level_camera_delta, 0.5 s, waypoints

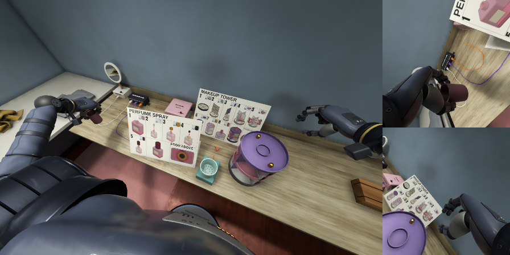R 388 344 272, -6 91 41, -12 -42 90, 29, tips 15 25 124, 23 68 125, 7 69 126, -10 40 66, -21 39 59. L -547 522 492, -35 91 24, -56 0 -83, 44, tips 15 -13 124, 24 -71 125, 6 -71 125, -10 -42 57, -21 -41 52. Base. Head 20 53. Camera 754, 0 80 60, 100 0 0

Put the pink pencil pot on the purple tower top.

R575472495501540499501t500500500i500501500m500500500r500500500l500500500 L555408489500512500486t501485498i499508498m500507498r500499499l500499499 B500500500
